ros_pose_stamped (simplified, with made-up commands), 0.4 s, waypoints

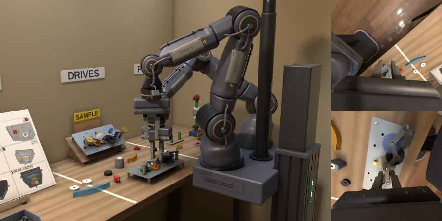R 305 217 73, 0 0 -100, -94 -34 0, 22. L 181 401 220, 0 0 -100, 74 68 0, 23. Camera -516 1254 524, 59 -78 -20, -80 -60 0
right_pose: {position: {x: 0.3049, y: 0.2172, z: 0.0733}, orientation: {x: 0.819, y: -0.574, z: 0.001, w: 0.002}}
right_gripper: {position: 0.0219}
left_pose: {position: {x: 0.1810, y: 0.4011, z: 0.2205}, orientation: {x: 0.401, y: 0.916, z: -0.001, w: 0.003}}
left_gripper: {position: 0.0228}

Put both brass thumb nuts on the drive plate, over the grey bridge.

right_pose: {position: {x: 0.3074, y: 0.2077, z: 0.0988}, orientation: {x: 0.821, y: -0.571, z: 0.001, w: 0.002}}
right_gripper: {position: 0.0439}
left_pose: {position: {x: 0.2145, y: 0.4069, z: 0.2157}, orientation: {x: 0.341, y: 0.940, z: -0.005, w: 0.010}}
left_gripper: {position: 0.0438}
